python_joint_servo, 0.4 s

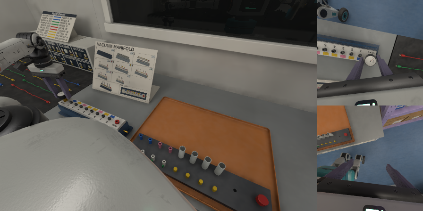R joints 4 133 27 108 -38 99 -148, 307 -316 405, 0 0 -100, 0 -100 0, 128. L joints 93 112 -93 59 -92 90 168, 116 789 110, 0 0 -100, -65 76 0, 50. Torso joints 354. Base. Head 49 42. Camera 125 63 529, 49 56 -67, 75 -66 0
right.servo_j([0.078, 2.328, 0.468, 1.885, -0.668, 1.736, -2.586])
right.gripper.move(0.128)
left.servo_j([1.632, 1.954, -1.619, 1.026, -1.598, 1.563, 2.927])
left.gripper.move(0.050)
torso.move(0.354)
base.move(0.000, 0.000, 0.000)
head.move(0.852, 0.733)

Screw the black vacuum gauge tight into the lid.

left.servo_j([1.631, 1.954, -1.618, 1.027, -1.598, 1.563, 2.927])
left.gripper.move(0.036)
head.move(0.851, 0.733)
